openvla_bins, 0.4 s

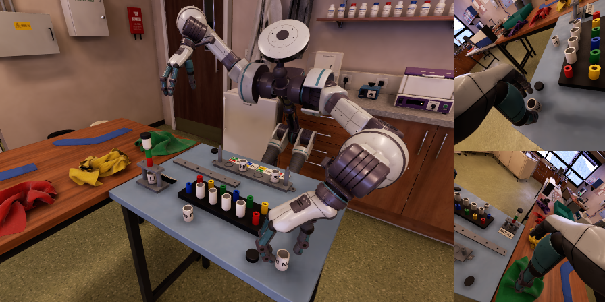R -190 -265 1027, -1 90 44, -59 35 -73, 119, tips 21 -14 152, 30 130 154, 6 130 155. L 136 234 579, -1 89 45, 99 -6 14, 48, tips 22 -23 153, 33 -92 154, 9 -92 155. Camera 1374, 1 -90 -45

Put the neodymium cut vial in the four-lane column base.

128 128 128 128 128 128 255 128 128 128 128 128 128 128 128 128 128 143 136 128 128 128 76 128 124 128 128 131 128 128 133 128
